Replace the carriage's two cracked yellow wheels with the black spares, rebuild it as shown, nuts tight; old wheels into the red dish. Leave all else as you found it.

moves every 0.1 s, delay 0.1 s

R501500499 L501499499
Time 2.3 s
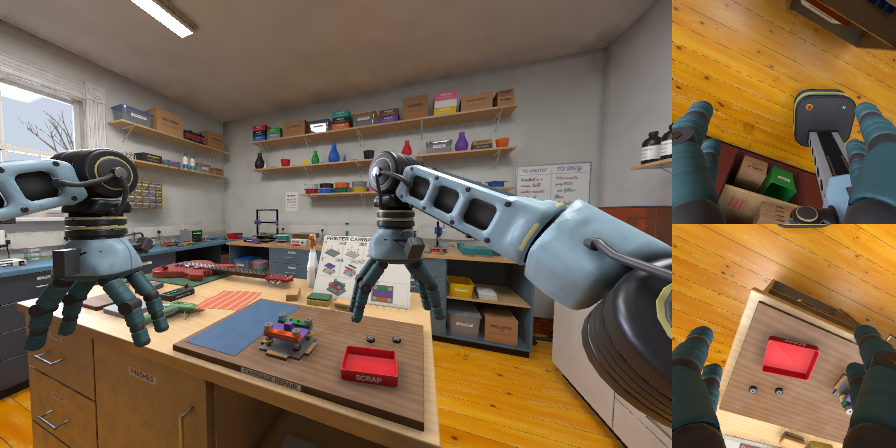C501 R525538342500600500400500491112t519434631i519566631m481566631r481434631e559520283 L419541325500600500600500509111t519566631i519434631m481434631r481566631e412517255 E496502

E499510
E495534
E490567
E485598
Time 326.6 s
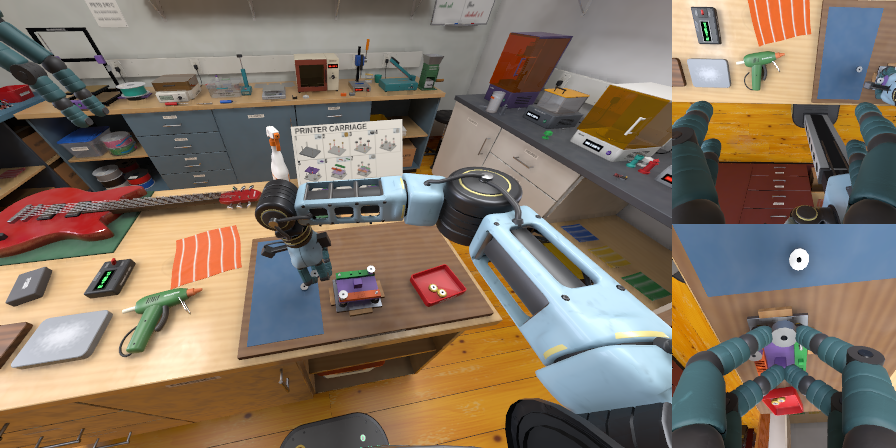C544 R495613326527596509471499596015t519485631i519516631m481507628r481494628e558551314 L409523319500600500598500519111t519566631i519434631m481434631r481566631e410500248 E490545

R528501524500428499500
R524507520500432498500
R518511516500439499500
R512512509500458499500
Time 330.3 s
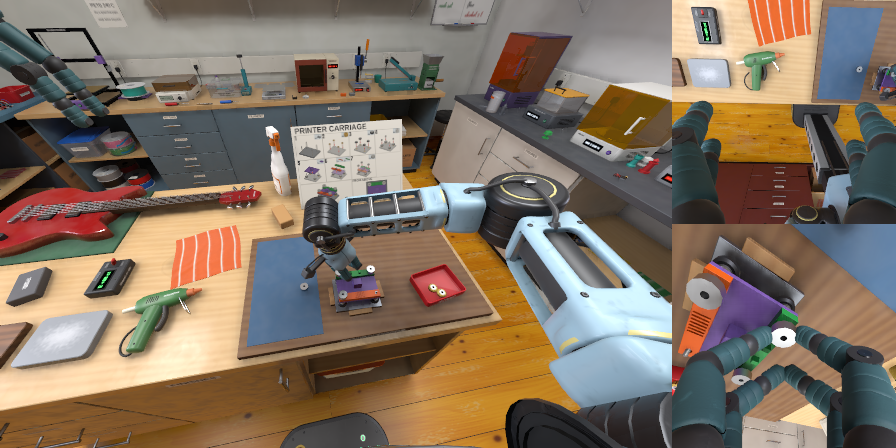C544 R507622333524596515447500585015t519485631i519515631m481506628r481495628e568556313 L409523319500600500598500519111t519566631i519434631m481434631r481566631e410500249 E490545

R502500491500576499500
R500500491500576499500
R498500491500575500500
R497500492501575500500
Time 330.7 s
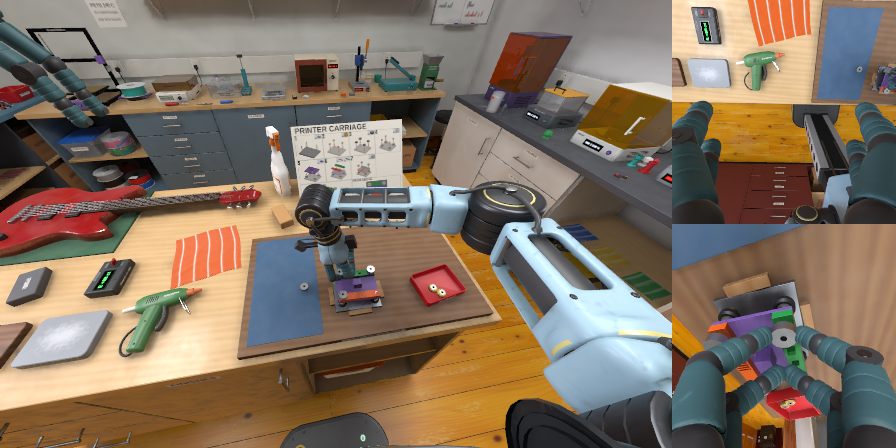C544 R507623329528596491530500596015t518485630i519515631m481506628r481495628e565560313 L409523319500600500598500519111t519566631i519434631m481434631r481566631e410500248 E490545

R496499493501575500500
R494500494500576500500e513506498
R493500495500575500500
R493500497500575500500
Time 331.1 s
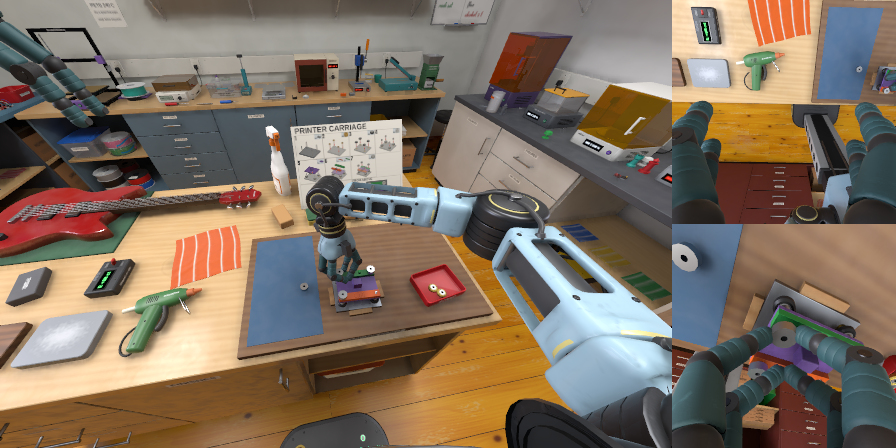C544 R505622327512596474591500540015t518485630i519516631m481506628r481495628e569562312 L409523319500600500598500519111t519566631i519434631m481434631r481566631e410500249 E490545

R492500499500575500500
R492500500500576501500
R493499502500576501500
R494499504500576501500
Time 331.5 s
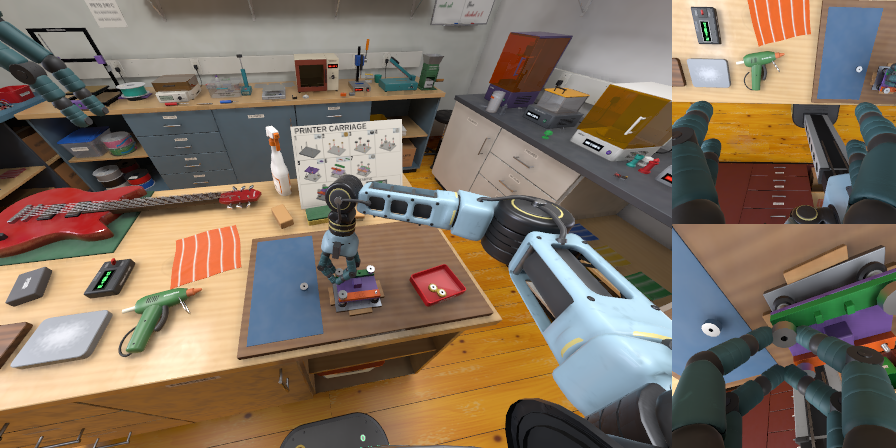C544 R502623327491596473595500467015t518485630i519516631m481506628r481495628e576564311 L409523319500600500598500519111t519566631i519434631m481434631r481566631e409500249 E490545

R495499505499575501500
R496499506499575501500
R498500507500575501500
R499500507500575501500
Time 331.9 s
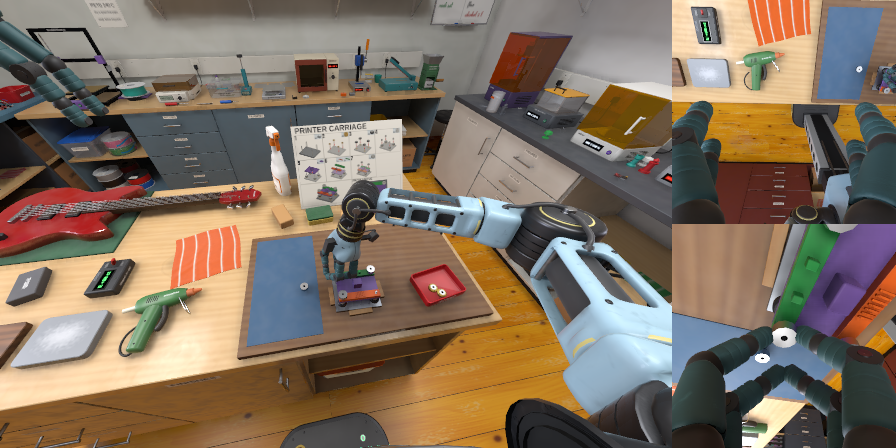C544 R500623330473596492527500404015t518485630i519516631m481506628r481495628e587564307 L409523319500600500598500519111t519566631i519434631m481434631r481566631e410500249 E490545

R501500507500575501500
R502500507500576501500
R504499506500576501500e493500503
R505499505501572501500e488501505
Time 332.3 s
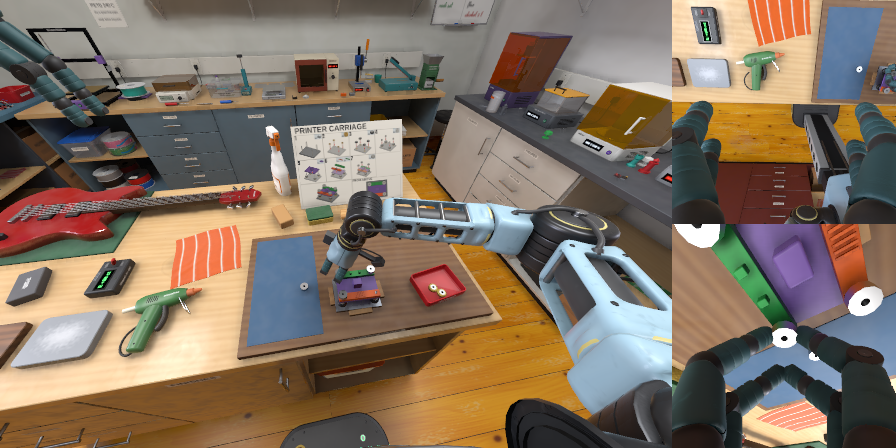C544 R501623333477596516445500416015t518485630i519516631m481506628r481495628e588565307 L409523319500600500598500519111t519566631i519434631m481434631r481566631e410500249 E490545

R504499503501552501500
R502499501501529501500
hold
hold
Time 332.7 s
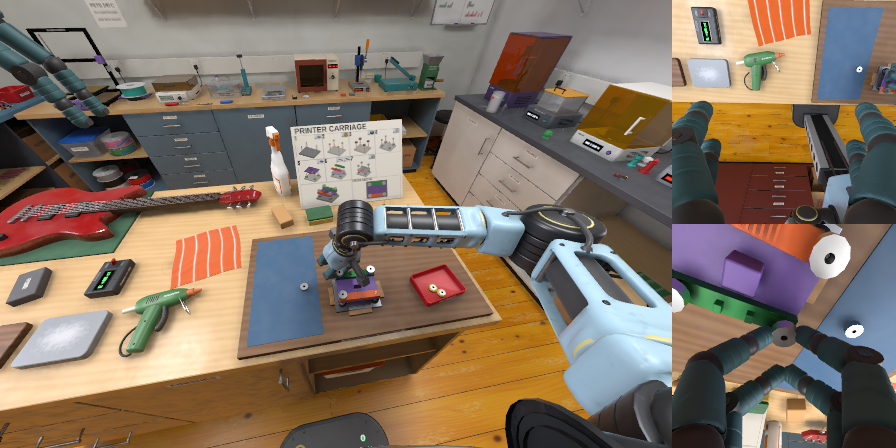C544 R502623334485596525414500448015t519485630i519516631m481506628r481495628e585565308 L409523319500600500598500519111t519566631i519434631m481434631r481566631e409500248 E490545

hold
hold
R500499499500498500500t500507498i500489496m500494498r500505498
R499498499500493500500t500501500i500501500m500501500r500501500
R498497497500474500500t500498500i500502500m500502500r500498500
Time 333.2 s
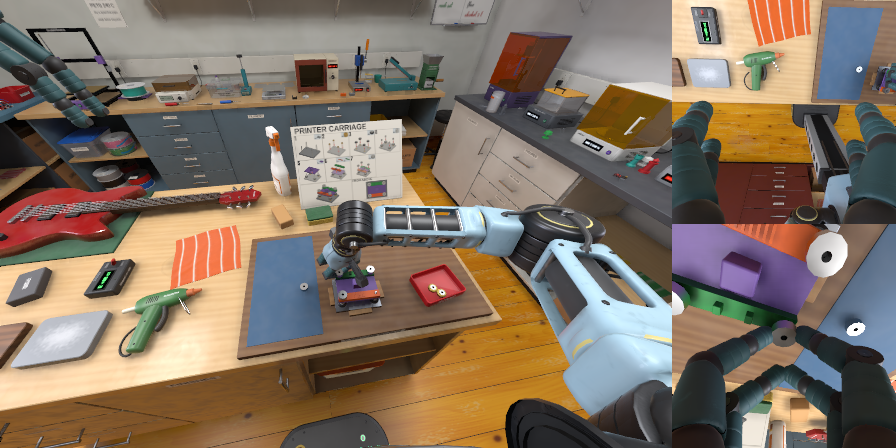C544 R502623334485596525414500449015t519485630i519516631m481506628r481494628e585565308 L409523319500600500598500519111t519566631i519434631m481434631r481566631e409500248 E490545

R496496496500453500500t500496500i500504500m500504500r500496500
R496496494500437500500t500494500i500506500m500509501r500489501
R497496493500430500500t500493500m500511502r500488502
R498497492500428500500t500497500i500503500m500510502r500489502
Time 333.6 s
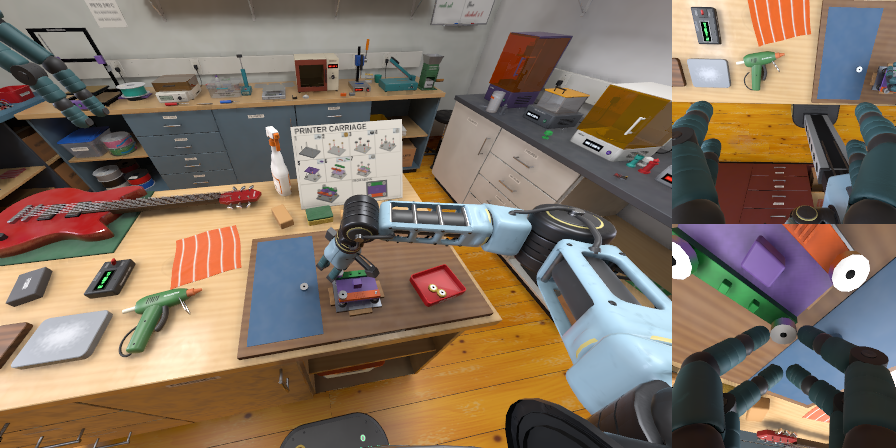C544 R500622332475596514451500413026t519479631i519521631m481513629r481487629e589564307 L409523319500600500598500519111t519566631i519434631m481434631r481566631e409500248 E490545

R499498491500427500500m500507502
R501499491500427501500t500501500r500496501
R503499491500427501500t500501500m500503501
R504499492500427501500r500498501
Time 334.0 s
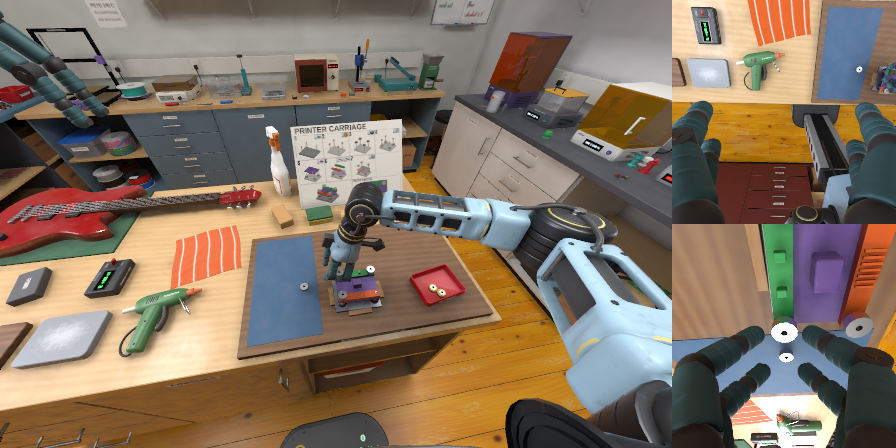C544 R500621329473596491531500405030t519477631i519523631m481521631r481479630e586564308 L409523319500600500598500519111t519566631i519434631m481434631r481566631e409500248 E490545

R505499493500426500500
R506499494500426500500
R507499495499427500500
R508499497499427500500e469493509
